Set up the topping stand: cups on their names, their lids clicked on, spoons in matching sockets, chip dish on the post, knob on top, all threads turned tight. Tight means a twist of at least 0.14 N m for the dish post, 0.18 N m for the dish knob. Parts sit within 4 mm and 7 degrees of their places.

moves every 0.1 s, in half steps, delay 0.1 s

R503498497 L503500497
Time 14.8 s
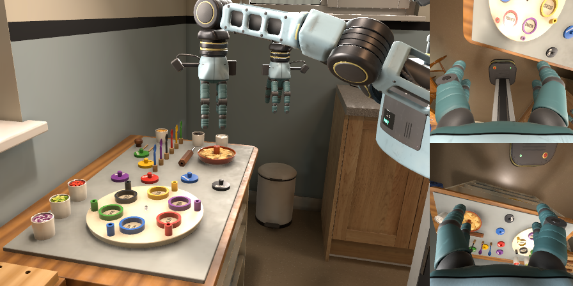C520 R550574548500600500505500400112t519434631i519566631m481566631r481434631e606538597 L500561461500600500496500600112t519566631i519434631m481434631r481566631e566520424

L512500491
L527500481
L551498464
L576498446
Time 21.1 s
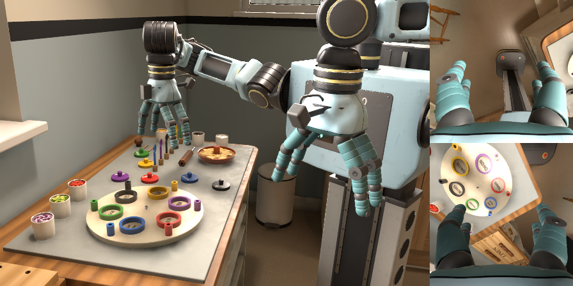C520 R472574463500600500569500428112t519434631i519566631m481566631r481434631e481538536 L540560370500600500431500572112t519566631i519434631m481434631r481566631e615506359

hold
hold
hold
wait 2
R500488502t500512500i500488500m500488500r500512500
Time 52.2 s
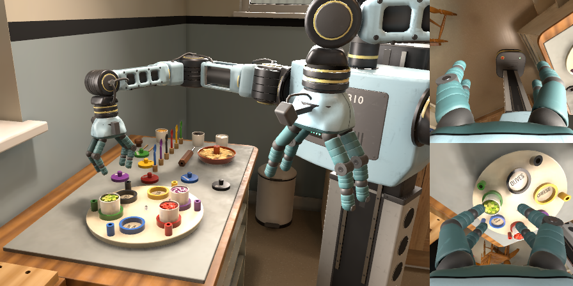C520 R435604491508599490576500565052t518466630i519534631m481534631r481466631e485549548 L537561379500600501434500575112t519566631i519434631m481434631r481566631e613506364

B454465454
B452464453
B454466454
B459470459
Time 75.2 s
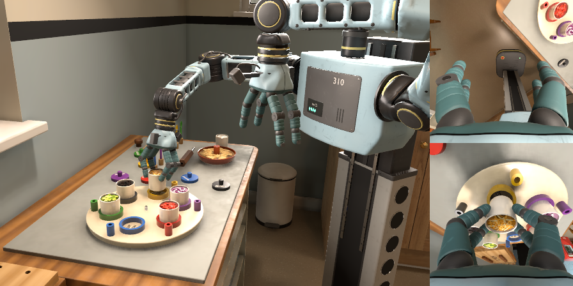C520 R460619508487596476588500453033t519476630i519525631m481527631r481474631e499551590 L528560435500600500453500588112t519566631i519434631m481434631r481566631e598506403

R503502503502500499500
R504506505
R504512505
R503514503
R503520501
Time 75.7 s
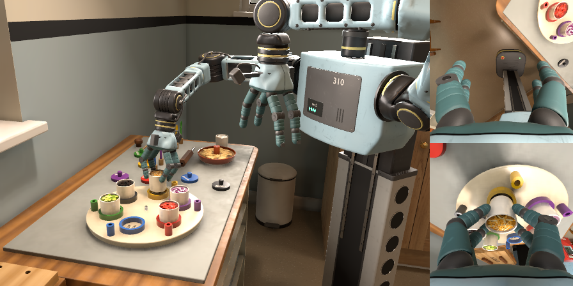C520 R461621508488596476588500453033t519476630i519525631m481527631r481474631e499551590 L528560435500600500453500588112t519566631i519434631m481434631r481566631e598506403

R502522499
R502520499
R502516499
R503510501
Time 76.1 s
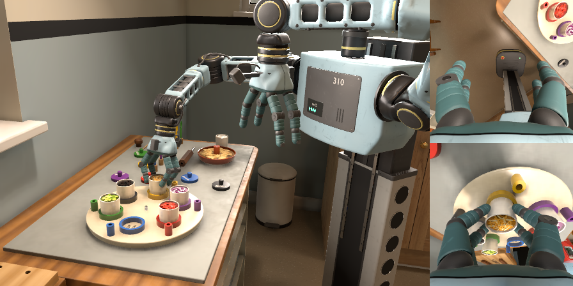C520 R461624508488596476588500453033t519476630i519525631m481527631r481474631e499552589 L528560435500600500453500588112t519566631i519434631m481434631r481566631e598506403

hold
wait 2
Rt500507499i501489497m501488497r501513497
R502500499501498502500t500502499i500496499m500496499r500504499
Rt500499500i500501500m500501500r500499500
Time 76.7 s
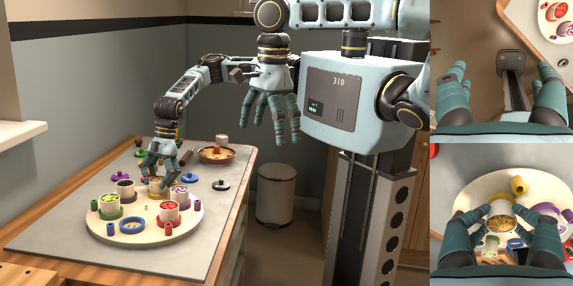C520 R461625509487596476588500453033t519476630i519525631m481527631r481473631e499553589 L528560435500600500453500588112t519566631i519434631m481434631r481566631e598506403

R502498499t500497500i500503500m500503500r500497500
R503486501500498500500t500495500i500505500m500505500r500495500
R503472501t500485500i500515500m500514500r500486500
R503446501500498500500t500486500
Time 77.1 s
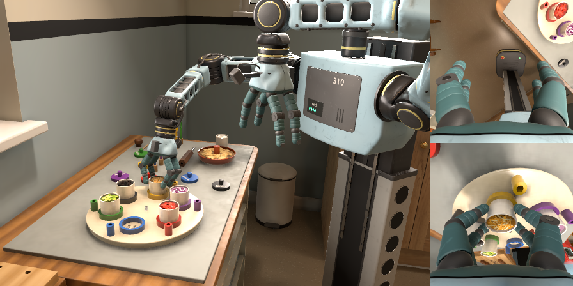C520 R461624508487596477589501454041t519472630i519528631m481530631r481470631e499553589 L528560435500600500453500588112t519566631i519434631m481434631r481566631e598506403

R506430508500496500500t500490500i500510500m500508500r500492500
R518428540500486500500t500497500
R533442577500476500500
R544462610500466500500
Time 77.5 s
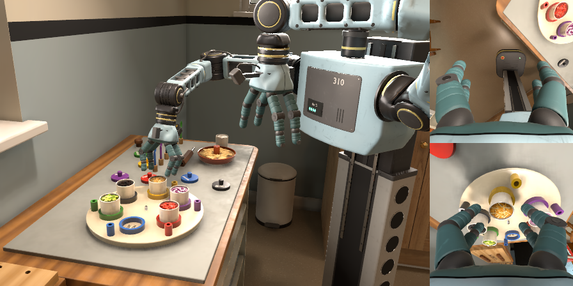C520 R462614512488596476591501458064t519460631i519540631m481540631r481460631e500550592 L528561435500600500453500588112t519566631i519434631m481434631r481566631e598506403

R553482630500462500500
R556496639501460497500
R558504640501460497500
R558506640501460497500
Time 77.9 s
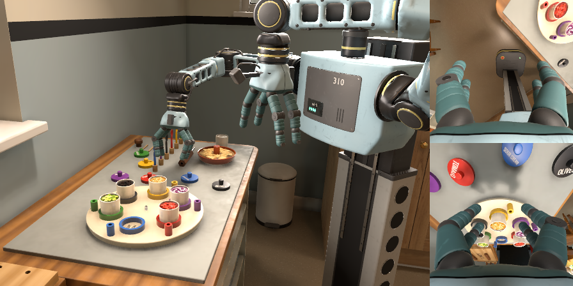C520 R470611532493596474597501478064t519460631i519540631m481540631r481460631e513550608 L528560435500600500453500588112t519566631i519434631m481434631r481566631e598506403

R558508640502460499500e620508570
R559508642502460499500e621512556
R559508642502460499500
R560508640499460498500
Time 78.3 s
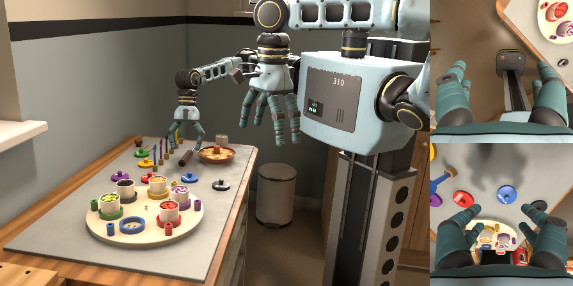C520 R479612555499596473600501500064t519460631i519540631m481540631r481460631e533551621 L528560435500600500453500588112t519566631i519434631m481434631r481566631e598506403

R560508640499460498500
R560508640501460497500e602506517
R559508642502458499500e595506509
R559508642502458499500e583502503
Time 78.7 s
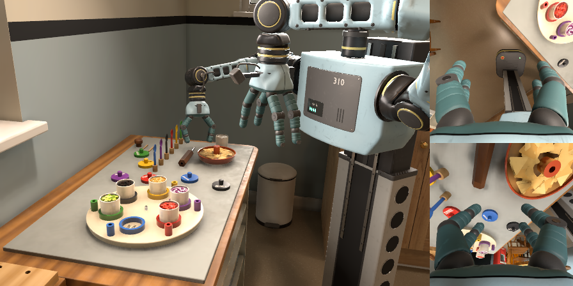C520 R488614578505596473598501522064t519460631i519540631m481540631r481460631e552552626 L528560435500600500453500588112t519566631i519434631m481434631r481566631e598506403

R559508642502460499500e577500500
R559508642502460499500e565500497
R559508642502460499500
R558508639502460499500
